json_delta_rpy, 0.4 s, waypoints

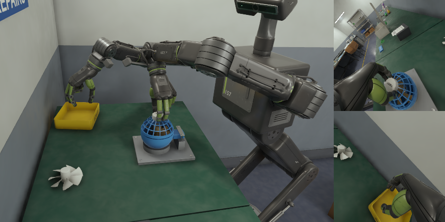R 602 -293 930, -1 -1 -100, 100 0 -1, 44, tips 15 18 124, 23 76 125, 6 76 125, -10 40 66, -22 39 59. L 388 -65 947, 0 0 -100, -6 -100 0, 33, tips 16 -23 124, 23 -71 125, 5 -71 124, -11 -43 56, -22 -42 51. Camera 755 671 1381, -43 -78 -45, -89 45 6

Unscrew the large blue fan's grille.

{"right": {"position": {"x": 0.0, "y": 0.9, "z": 0.1}, "rotation": {"roll": 0.3, "pitch": -0.4, "yaw": 0.0}, "grip": 0.45, "thumb": {"thumb_x": 0.1, "thumb_y": -0.3, "thumb_z": 0.0}, "index": {"index_x": 0.0, "index_y": 0.2, "index_z": 0.0}, "middle": {"middle_x": 0.0, "middle_y": -0.1, "middle_z": 0.4}, "ring": {"ring_x": -0.1, "ring_y": 0.1, "ring_z": -0.8}, "little": {"little_x": 0.2, "little_y": 0.0, "little_z": 0.8}}, "left": {"position": {"x": 0.1, "y": 1.1, "z": -1.6}, "rotation": {"roll": 0.1, "pitch": 0.1, "yaw": 9.5}, "grip": 0.39, "thumb": {"thumb_x": -0.2, "thumb_y": 3.7, "thumb_z": 0.0}, "index": {"index_x": 0.2, "index_y": -3.4, "index_z": 0.0}, "middle": {"middle_x": -0.6, "middle_y": -3.3, "middle_z": 0.2}, "ring": {"ring_x": -0.2, "ring_y": -0.3, "ring_z": -0.2}, "little": {"little_x": 0.7, "little_y": 0.8, "little_z": 0.3}}}
